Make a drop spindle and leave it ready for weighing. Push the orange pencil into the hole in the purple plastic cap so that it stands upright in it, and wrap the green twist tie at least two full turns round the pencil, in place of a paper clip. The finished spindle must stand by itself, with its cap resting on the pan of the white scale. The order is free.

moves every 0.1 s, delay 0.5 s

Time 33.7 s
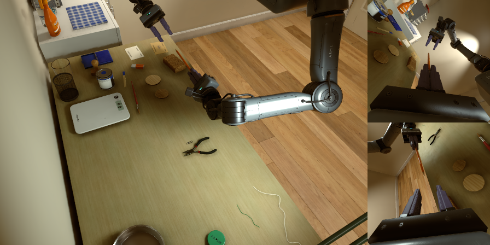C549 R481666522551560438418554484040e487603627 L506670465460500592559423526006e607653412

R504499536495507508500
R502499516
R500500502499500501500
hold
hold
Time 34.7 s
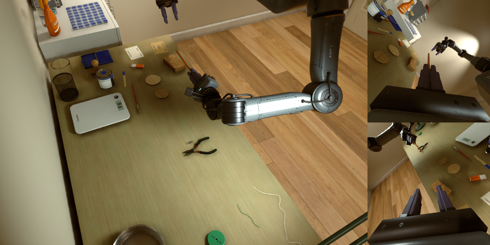C549 R485665552522557421405530496040e519588655 L506670465460500592559423526006e607653412

B451490460
B445490455
B441489451
B438489448
B436489447
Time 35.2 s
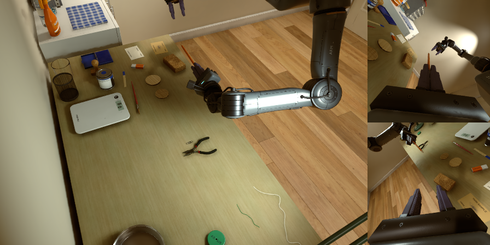C549 R498665568516557420405530503040e540588668 L512670479467500594561423521006e610653418

B437489448
B440489451
B445490454
B452491459
B459492466
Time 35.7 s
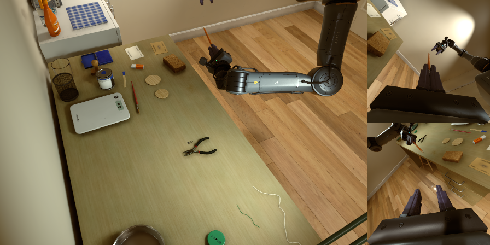C549 R537665602500557418407530521040e598588692 L534670513486500599563423509006e618653434

B468494474
B478496482
B489498490
hold
hold
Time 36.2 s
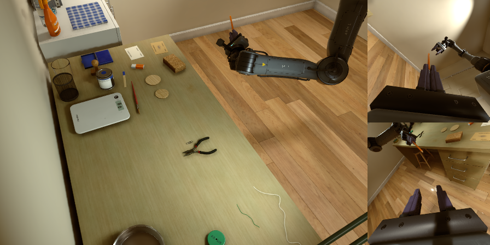C549 R579665627485557419412530538040e651588704 L560670539504500600564423497006e627653446

hold
hold
hold
hold
hold
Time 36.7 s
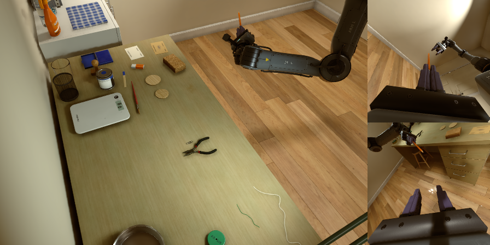C549 R584665629483557420413530540040e662588705 L563670542506500600564423496006e629653448

R500501500 L500501500
R500505500e500505500 L500505500e500505500
R500510500e500510500 L500509500e500510500
R500514500e501514500 L500513500e500515500
R500517500e501518500 L500518500e500518500
R501522500e500521500 L500522500e500520500
